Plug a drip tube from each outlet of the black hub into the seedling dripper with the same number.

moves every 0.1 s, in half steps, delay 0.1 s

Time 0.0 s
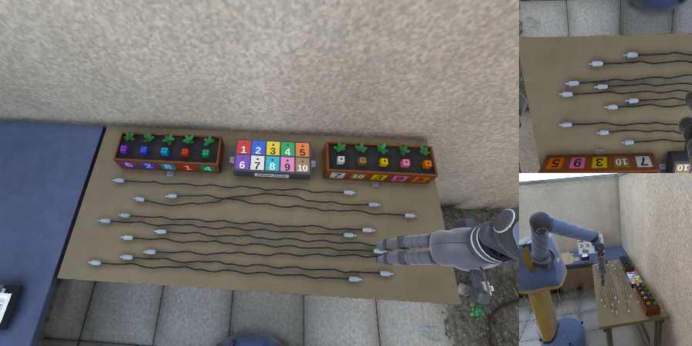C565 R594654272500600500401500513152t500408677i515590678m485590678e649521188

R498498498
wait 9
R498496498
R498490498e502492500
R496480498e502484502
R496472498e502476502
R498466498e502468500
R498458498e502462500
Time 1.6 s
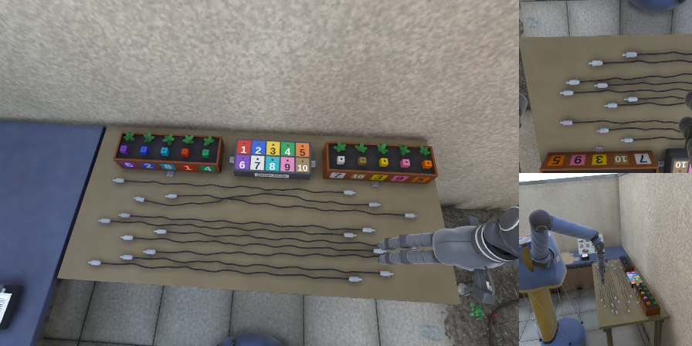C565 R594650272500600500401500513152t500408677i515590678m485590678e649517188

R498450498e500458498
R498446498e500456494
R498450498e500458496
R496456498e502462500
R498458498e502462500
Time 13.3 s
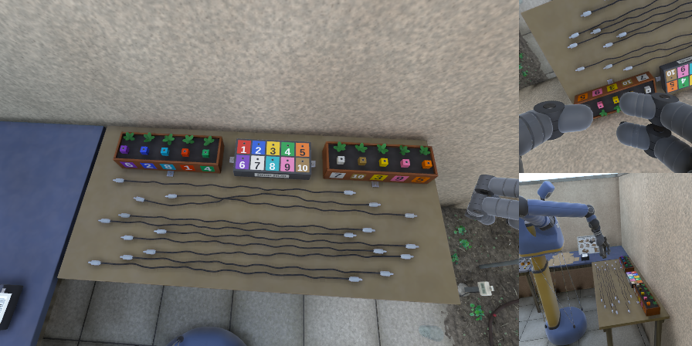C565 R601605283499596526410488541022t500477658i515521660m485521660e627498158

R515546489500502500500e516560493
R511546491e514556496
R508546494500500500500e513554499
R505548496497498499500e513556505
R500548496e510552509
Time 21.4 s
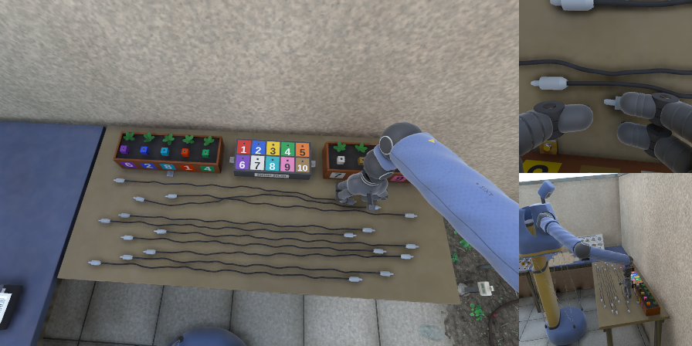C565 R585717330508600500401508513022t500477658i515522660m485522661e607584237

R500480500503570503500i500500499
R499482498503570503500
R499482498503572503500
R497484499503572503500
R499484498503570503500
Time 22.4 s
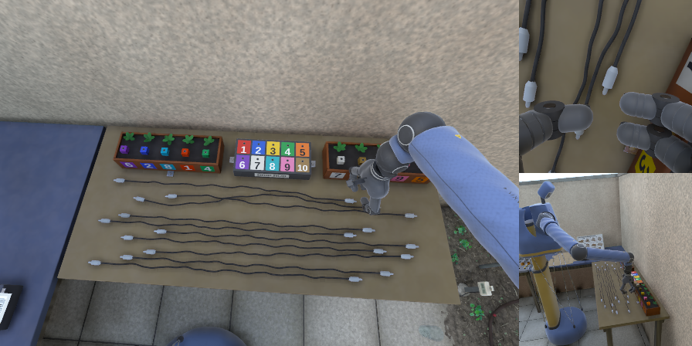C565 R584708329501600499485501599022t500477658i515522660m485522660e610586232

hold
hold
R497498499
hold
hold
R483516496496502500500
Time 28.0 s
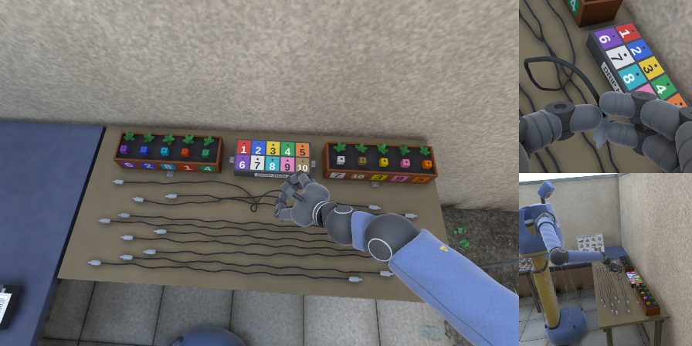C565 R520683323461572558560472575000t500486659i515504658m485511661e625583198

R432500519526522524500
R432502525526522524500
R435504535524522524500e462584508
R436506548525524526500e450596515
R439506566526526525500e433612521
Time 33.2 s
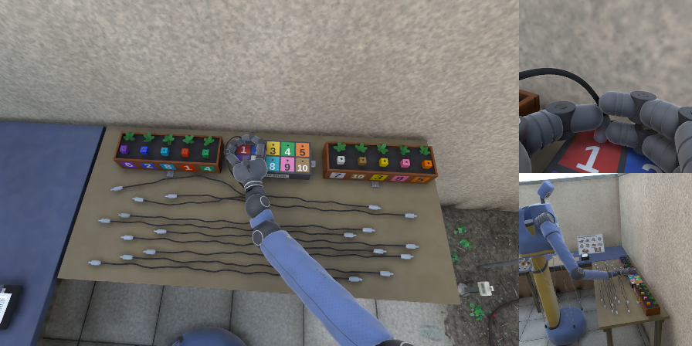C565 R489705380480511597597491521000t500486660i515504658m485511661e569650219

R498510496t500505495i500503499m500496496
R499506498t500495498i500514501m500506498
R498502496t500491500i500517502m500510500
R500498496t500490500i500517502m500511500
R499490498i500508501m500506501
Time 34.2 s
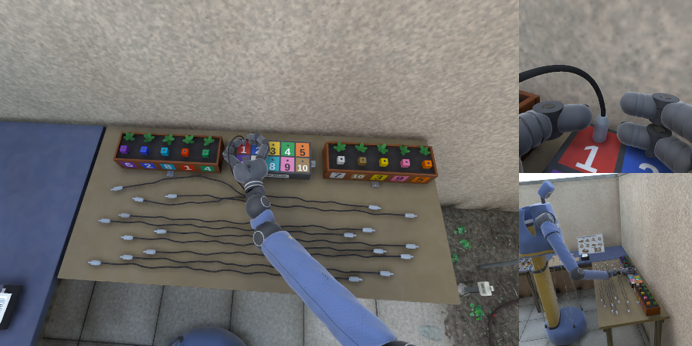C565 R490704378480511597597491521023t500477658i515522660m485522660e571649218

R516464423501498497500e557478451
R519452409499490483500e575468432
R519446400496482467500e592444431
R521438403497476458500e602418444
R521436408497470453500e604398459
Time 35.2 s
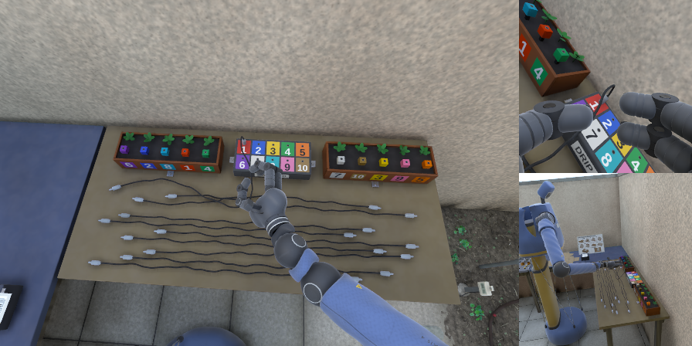C565 R495677332460535585559439553022t500477658i515522660m485522660e613612196

R405482483506448445500
R409488492507446447500
R411490496510444448500e473484588
R411494497511444449500e466486596
R412494499511444451500e457488602
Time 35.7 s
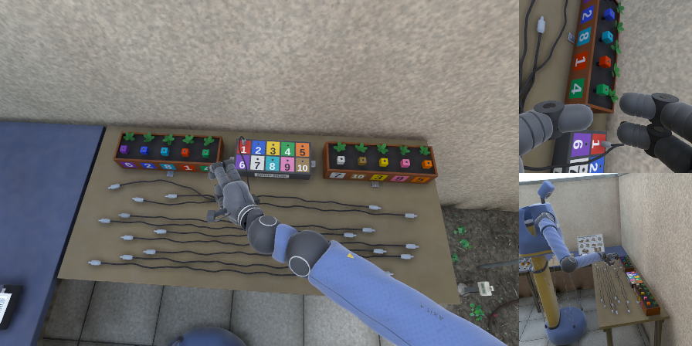C565 R472673327447553566493420559022t500477658i515522660m485522660e610607213

R415496500512442453500e450486605
R416496502515440454500e441484609
R417496504516440456500e435482610
R417498504514440457500e424478614
R416498502513438459500e415472616
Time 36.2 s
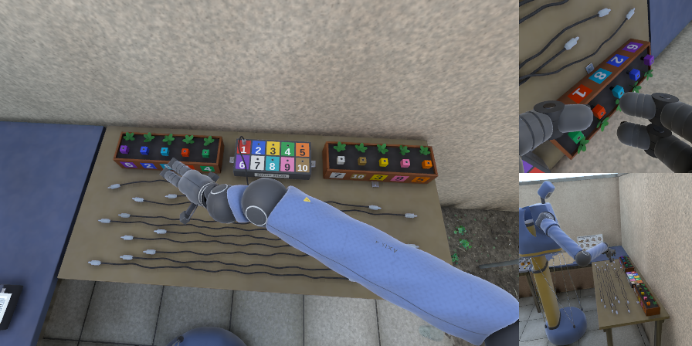C565 R449673326444569545434430527022t500477658i515521660m485522660e596604240

R416498502514438461500e410466614
R417500504514438463500
R416500502514436463500
R416502502513436466500
R414504503513436466500
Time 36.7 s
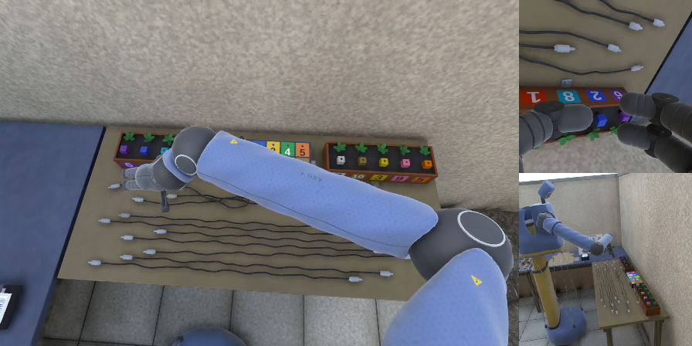C565 R427674327451584525414459471022t500477658i515522660m485522660e571596270

R414506503514436468500e369448590
R412506504512436468500
R410508505509434470500
R410512505509436472500
R411518506508438474500
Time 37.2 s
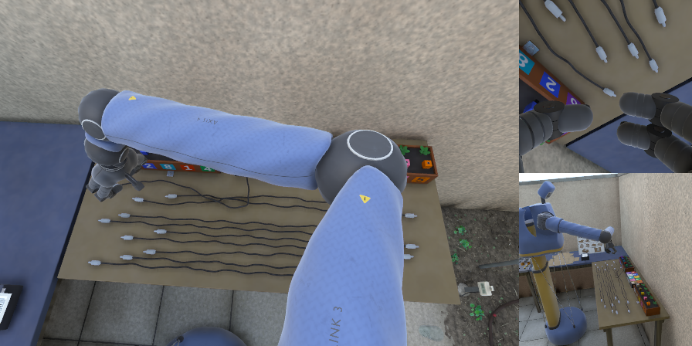C565 R403677328467594510441488420022t500477658i515522660m485522660e535583293

R412526508506438473500
R418536512507442475500
R426548515506444478500
R439562520504446479500
R457578526504448479500
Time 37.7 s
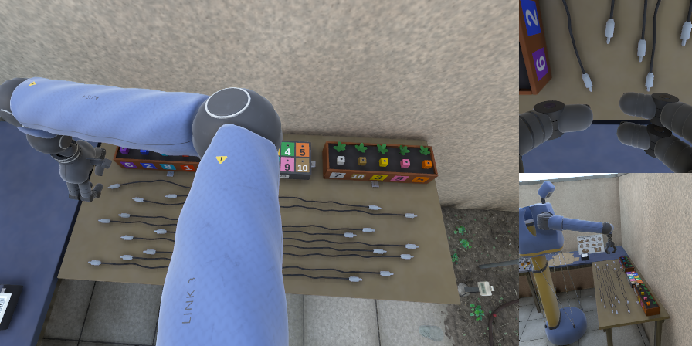C565 R382687331486599502494501400022t500477658i515522660m485522660e494575301

R471584528503456481500e378510481
R483576525501470488500
R491556519501482493500
R500526509
R500504500
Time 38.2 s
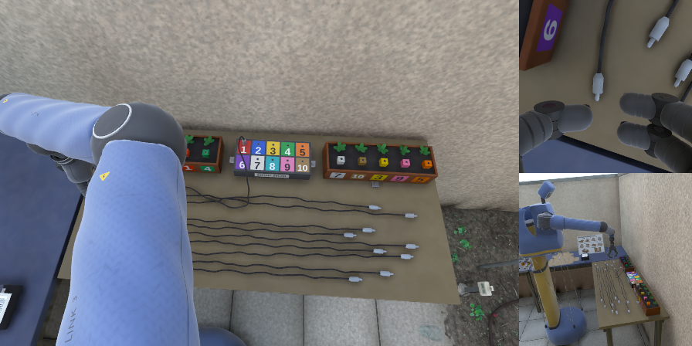C565 R374707339500600499529499404022t500477658i515522660m485522660e464579297

R501498497503500501500
hold
R505508502
R515528509503496501500
R521544513504494500500
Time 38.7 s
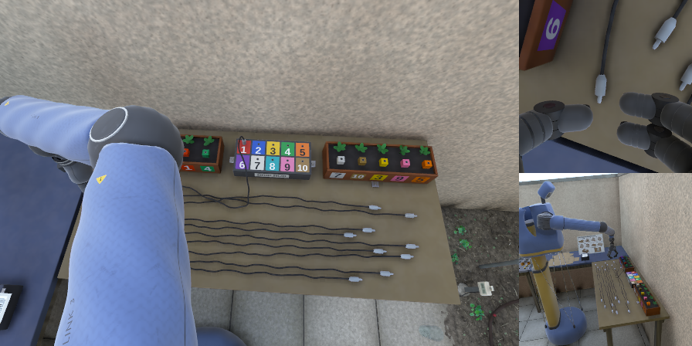C565 R375708339500600500530500405022t500477658i515522660m485522660e464579297

R523552512504494500500
R517552508503494501500
R509542505
R500530500
R501522497
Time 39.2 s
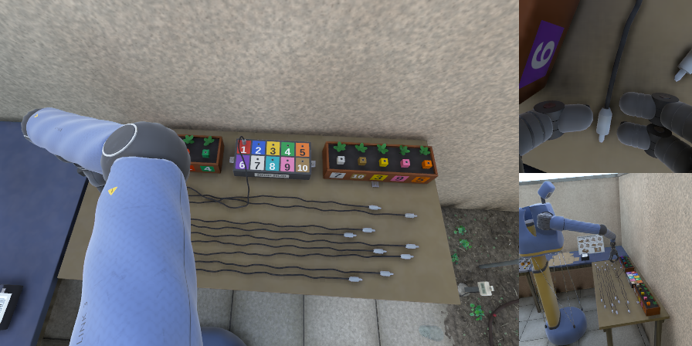C565 R379721342500600502535502406022t500477658i515522660m485522660e464586295

R501512497503500501500
R500504500
hold
hold
Rt500503500i500497500m500496500
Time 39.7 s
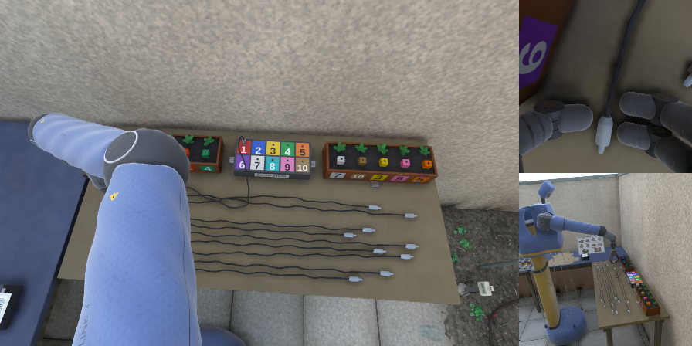C565 R379725343499600503535503406022t500477658i515522660m485522660e464589294

Rt500504500i500495500m500495500
Rt500504500m500495500
Rt500504500i500495500m500495500
Rt500503500i500496500m500496500
Rt500503500
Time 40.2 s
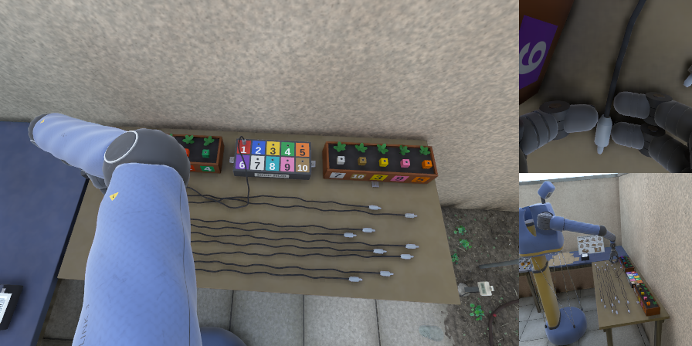C565 R379725343499600503535503406011t500482659i515516660m485516660e464589294

Rt500501499i500498499m500498499
Rt500507496i500494497m500493497
Rt500509495i500492496m500492496
Rt500505498i500496499m500495498
hold
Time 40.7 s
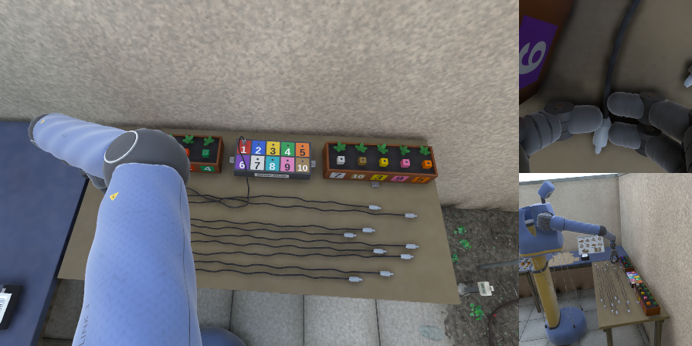C565 R379725343499600503535503406003t500486657i515510658m485513659e464589294

Rt500502499m500496499
Ri500499500
Rt500502499
R499488498t500505498i500496499m500494498
R499476498t500509496i500493497m500491496
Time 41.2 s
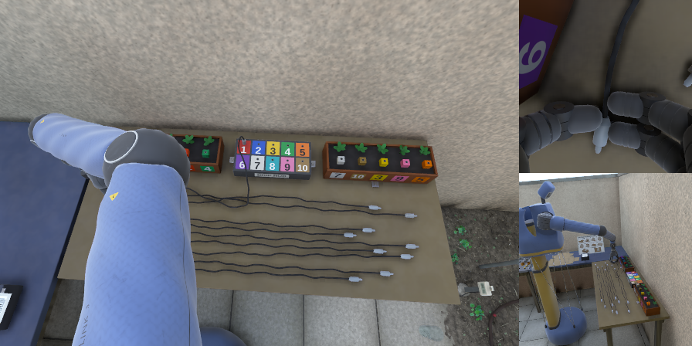C565 R379725343499600503535503406004t500485658i515511659m485513660e464589294

R499462498t500510495i500493496m500490495
R501450497t500510494i500493496
R503434492501506502500t500510494m500489495
R508424488503512507500t500511494i500493497
R512426484506522515500t500512493i500493496m500488494
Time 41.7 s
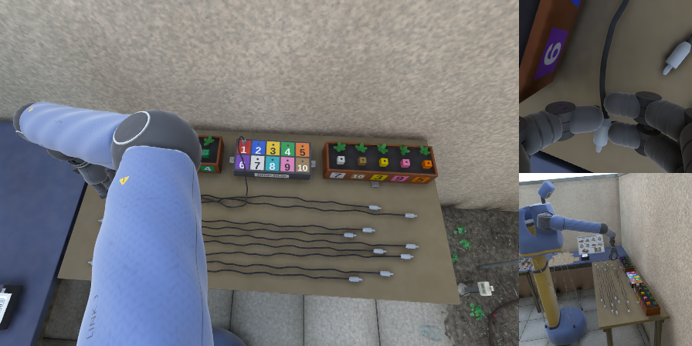C565 R380711342498600505532505405001t500486658i515508658m485513660e470582297

R517434479508534523500t500513492i500492495m500486493
R518438477508546529500t500514491i500491495m500485493e631502506
R521440473507552536500e640514495
R520442471505556541500
R522442471502560545500
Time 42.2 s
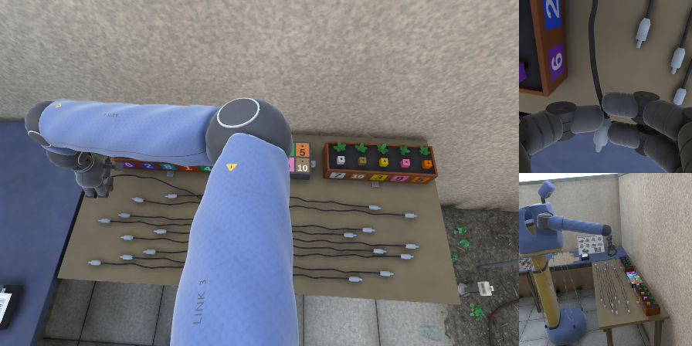C565 R384693336477596518491516402000t500487658i515506658m485512660e501579300

R524448470499562546500
R525454474498560549500
R529462476494558551500
R532466479492558552500e620576425
R536470482491556554500e614576417
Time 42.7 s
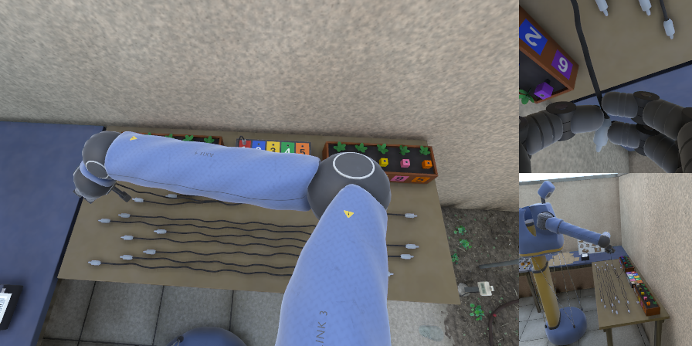C565 R391680330452580536436496423000t500487658i515506658m485512660e538595288

R537476486489554555500
R538480488487552554500
R539486489486548552500
R540492491488546551500
R539494494488544551500e554568404
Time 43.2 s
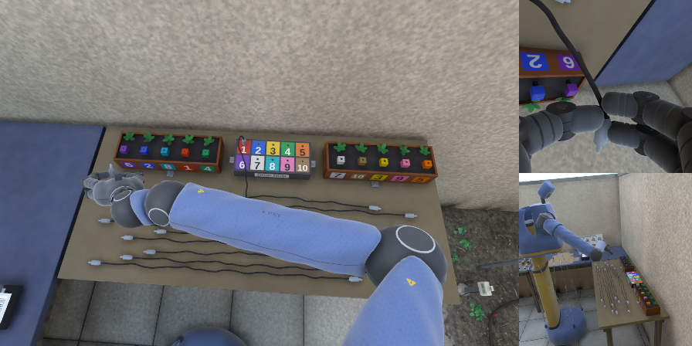C565 R401672327440560554420452463000t500487658i515506658m485512660e563614265

R540496496485542555500e544564406
R540500496485542555500e534568404
R542502497484544557500e523572403
R543504499484544562500e513572405
R542504501484542564500e504570409
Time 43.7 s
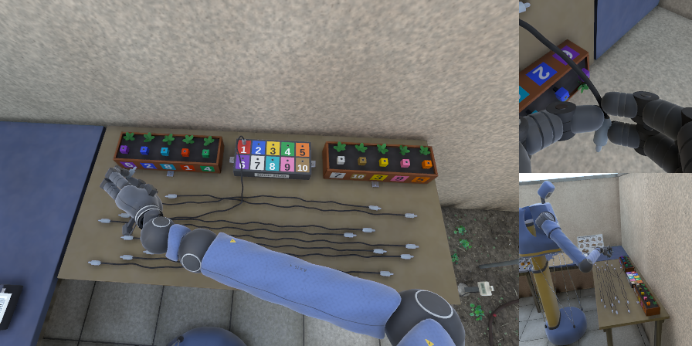C565 R413670327440539570448414503000t500487658i515506658m485512660e574631241

R541504504482542565500e492568412
R543504507483540566500e483566418
R540506511483538566500e475564424
R540508515483538566500e465562430
R538506522486538567500e457558438
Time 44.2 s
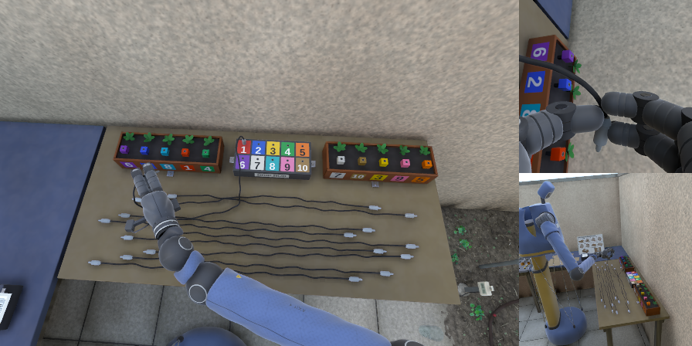C565 R425670330450519584512405528000t500487658i515506658m485512660e572647219

R536506528487536569500e447560445
R532506532487534569500e439560450
R525506542489532568500e426558461
R521508548491532569500e415556470
R516510556491532569500e402554480
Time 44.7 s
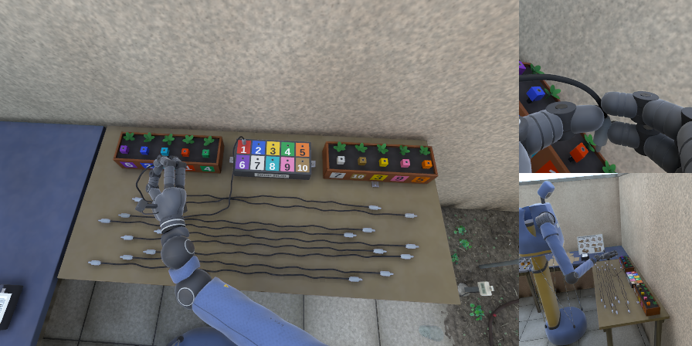C565 R435670341470504595574438526000t500487658i515505658m485512660e559662206

R511512565491530569500e392550488
R511522574494526557500e403536503
R513534579496520541500e421522519
R510546563499510522500
R505556535
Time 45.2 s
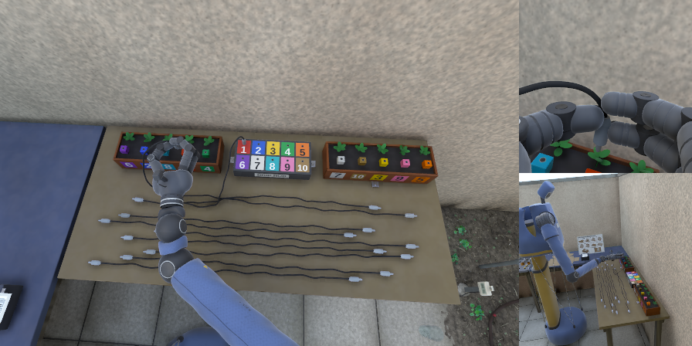C565 R440675361490498599598486510000t500487658i515505658m485512660e536672206

R501554513
R499542503
R497524499
hold
R497502497
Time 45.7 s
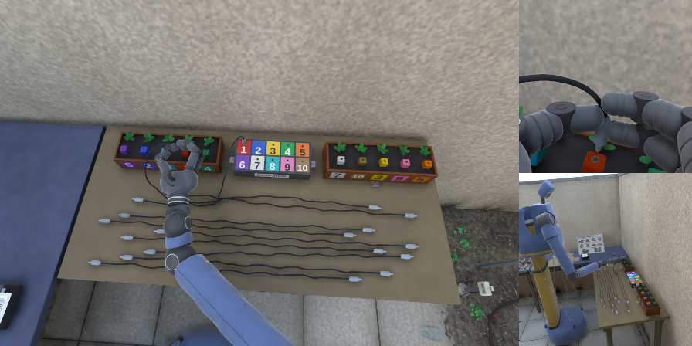C565 R441686364490498599599487510000t500487658i515505658m485512660e530673207

R497500497
hold
hold
R497504499496502500500e499498507
R498512501492504497500
R499512503495502498500
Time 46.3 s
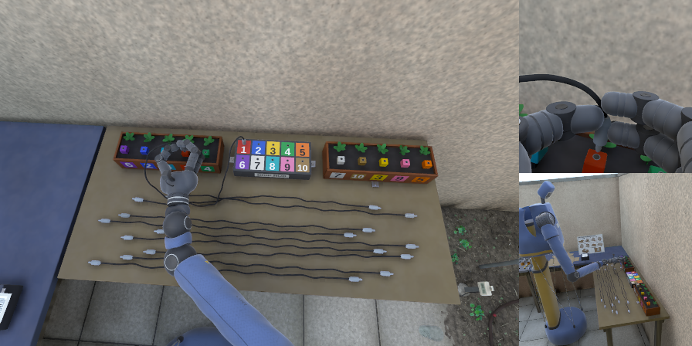C565 R441687364491500600599487509000t500487658i515505658m485512660e530673207

R497508503497500499500
R497504503
R497504503
R499504503
R499504498
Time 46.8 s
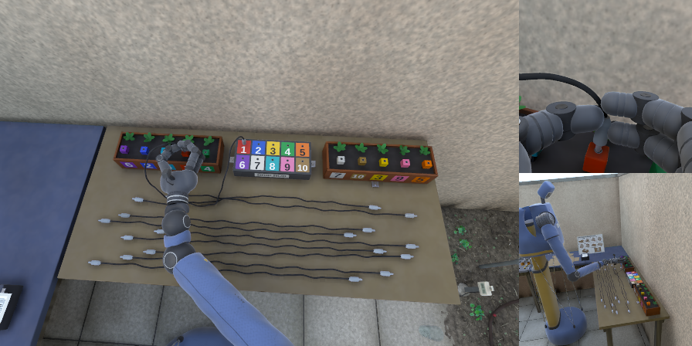C565 R441690366492503600599486509000t500487658i515505658m485512660e529673208

R498506496
R498508496
hold
R499506498
hold
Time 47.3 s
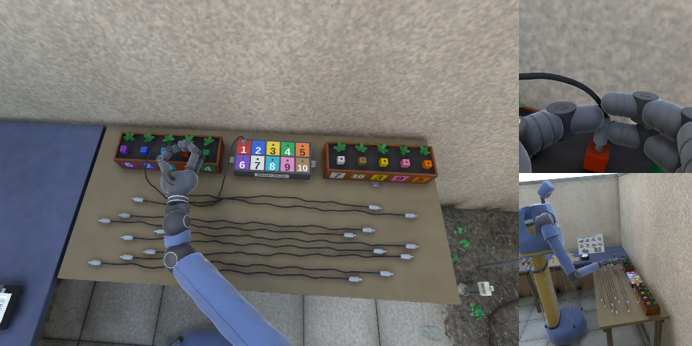C565 R441690366492503600599486509000t500487658i515505658m485512660e528673208

hold
R498514496
R498522495
R498526495
R500530496
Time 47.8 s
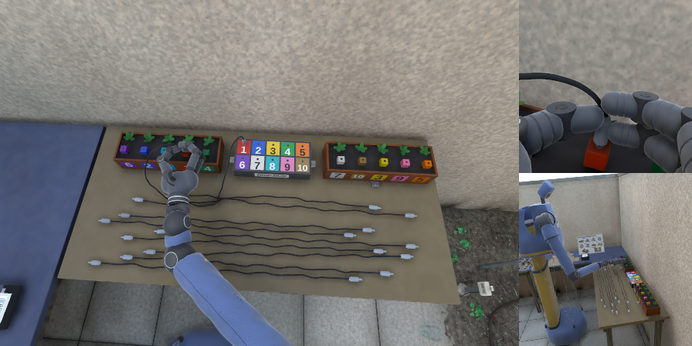C565 R441691366492503600599486509000t500487658i515505658m485513660e528674207

R500528496
R498520496
hold
hold
R498514496t500512492i500495496m500487493
R498508496t500504496i500503499m500495496
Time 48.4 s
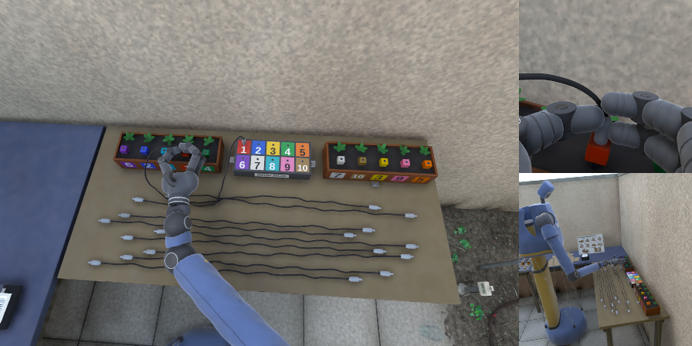C565 R441693365492503600599486509000t500487658i515505658m485513661e527674207

R498504496t500493501i500513502m500505499
R498502496t500490502i500515502m500508500e504498505
R498498496t500489502i500515502m500509500
R497490499t500494500i500507501m500506500
R499492498t500498499i500502500m500502500
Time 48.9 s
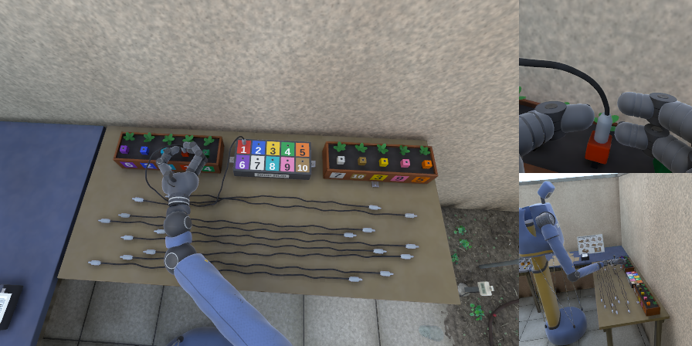C565 R441693365492503600599486509022t500477659i515521660m485521660e528674207

R499492494t500501499
R499490478t500501500
R501484458
R504474435e531502460
R505460417501498497500e545498454
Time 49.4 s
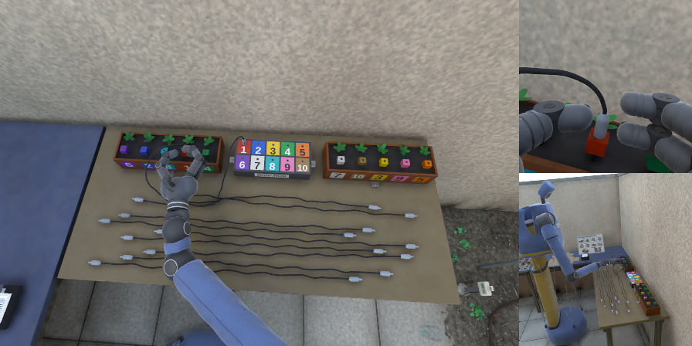C565 R441690359492503600599486509022t500477659i515522660m485522660e530674204

R507446401500488491500e579488450
R512436394502480484500
R535444410501476482500e622460449
R554456435501476482500
R569472459500476480500
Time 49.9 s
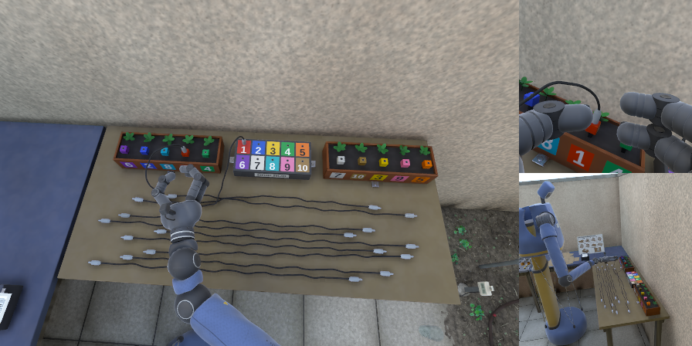C565 R447676334478506597594475523022t500477659i515522660m485522660e553669190

R580484474499476478500
R584490483497478479500e636398501
R585492485497478479500e630390506
R588494487497476477500
R589496489494476476500
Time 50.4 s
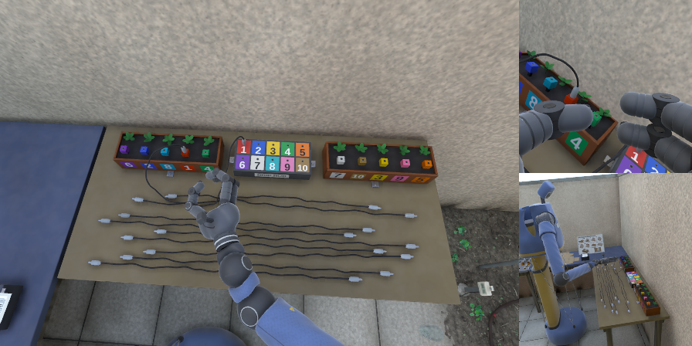C565 R469673327461514591581458541022t500477659i515522660m485522660e589645188

R593496492493476475500
R598496490490474472500
R607496490488474468500e590354502
R612496490486474467500e579356500
R614496491485476465500e565366498
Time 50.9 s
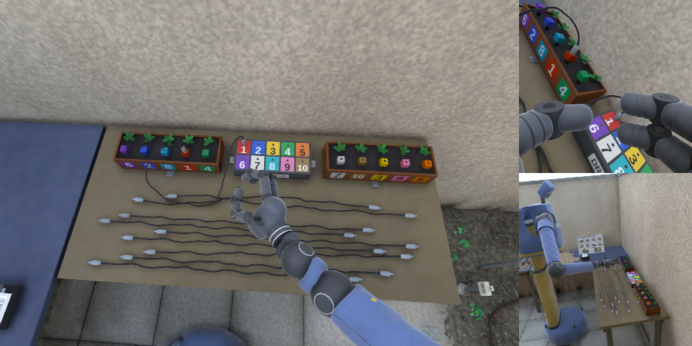C565 R495673324448533579556444561022t500477659i515522660m485522660e615612188

R614494491481478462500
R610494493479480463500
R609496494478482466500
R604498494477484468500
R602500494477488468500
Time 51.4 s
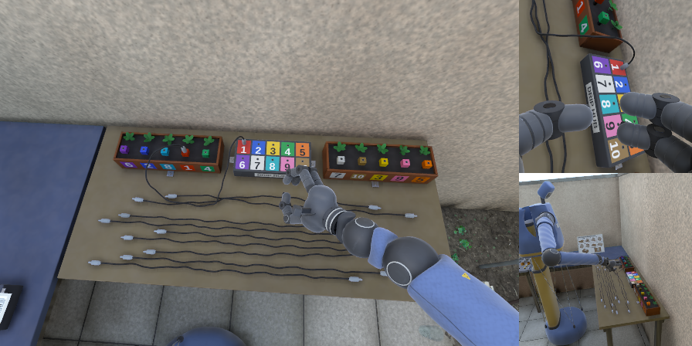C565 R525673321450561561525443578022t500477659i515522660m485522660e628582186

R601500495475490467500
R603500496475492467500
R605500495474494470500
R609504494472496471500
R614508496469498470500e492500541
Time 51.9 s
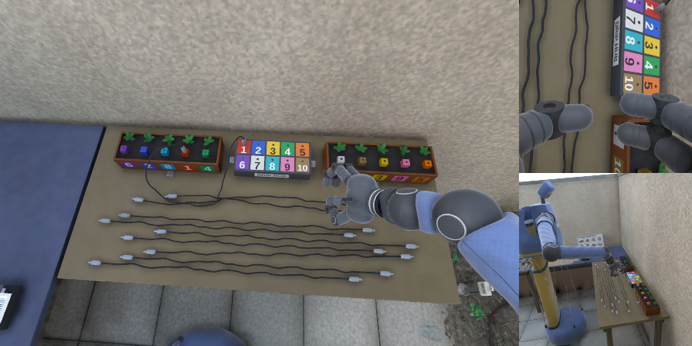C565 R554675319466584542504457590022t500477659i515522660m485522660e630573189

R620514495469500470500e489504549
R626520497468502472500e485510555
R622532499469506474500
R619546502470508476500
R597570507473506479500
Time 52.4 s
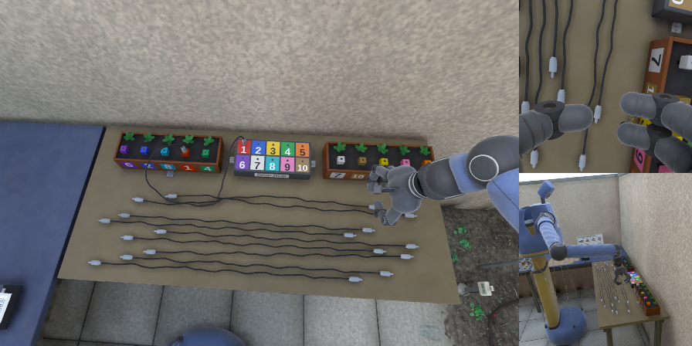C565 R588682318488598517499483598022t500477659i515522660m485522660e627574200

R570594515477506482500
R541596519483506486500
R521584517489504490500
R508554509492504492500
R501522502
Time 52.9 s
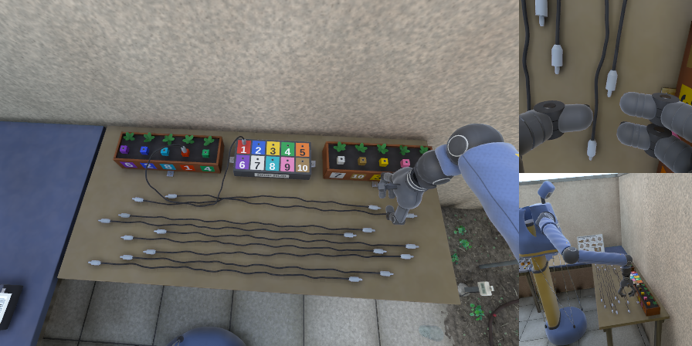C565 R603706322498600500502500600022t500477659i515522660m485522660e617587218

hold
hold
hold
hold
hold
R498498501
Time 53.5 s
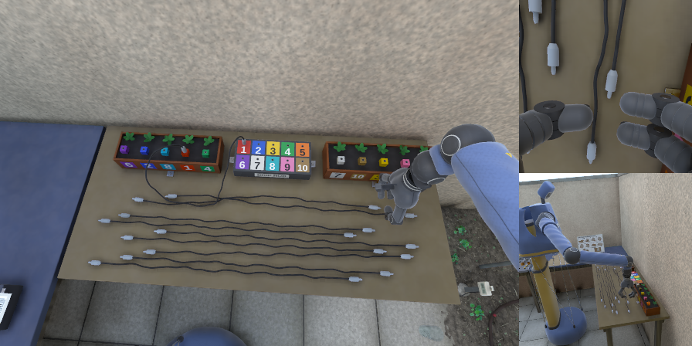C565 R603707322500600500503500600022t500477659i515522660m485522660e615589220

hold
hold
R495500498
R483516501496498500500
R469534505489498500500e469514553
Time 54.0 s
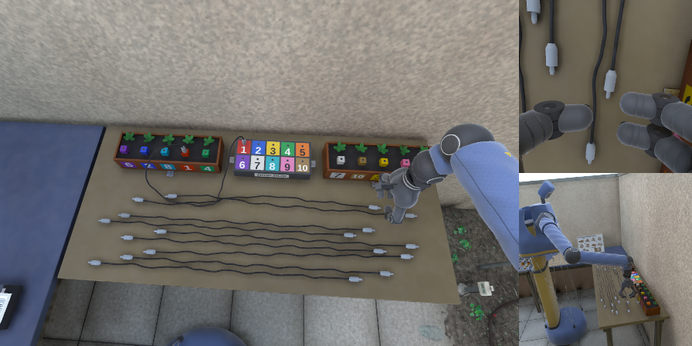C565 R603707323500600500503500600022t500477659i515522660m485522660e615589220

R465550509487500499500e459514566
R469552509488500499500e458522558
R479546503e468526536
R490534498
R497522497500500500500
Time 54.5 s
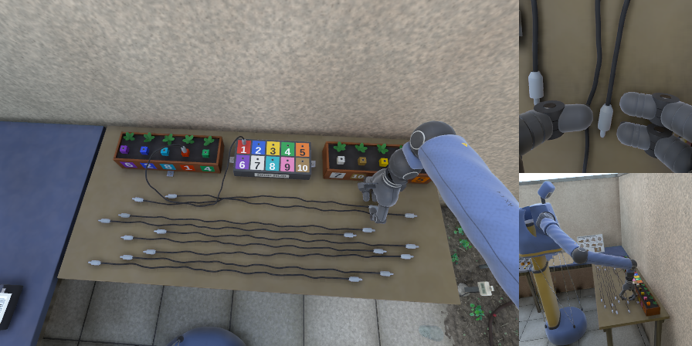C565 R596720324500599490503510599022t500477659i515522660m485522660e606594233

R497516499
hold
R499500498
hold
hold
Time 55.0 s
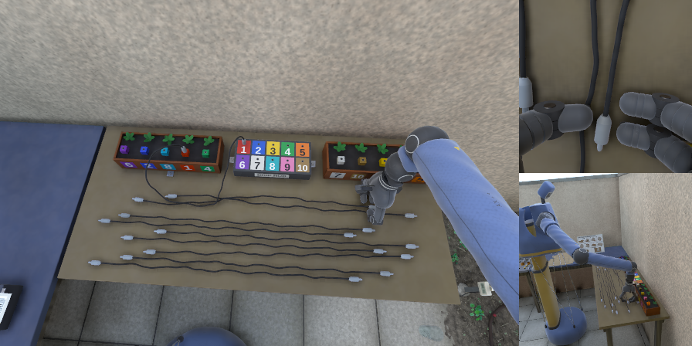C565 R595724324500599490502510599022t500477659i515522659m485522660e604597234

Rt500505500i500496501m500495501
hold
Ri500496500m500495500
Rt500503500i500495500m500495500
Rt500503500i500495500
Rt500503500
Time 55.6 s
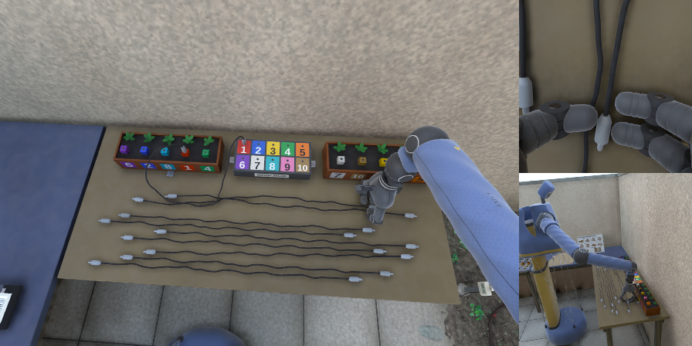C565 R595724324500599490502510599012t500482658i515517660m485516660e604597234

Rt500500499i500499499m500499499
Rt500505497i500496498m500495497
Rt500510495i500492496m500491496
Rt500510495i500492496m500491496
Rt500509496
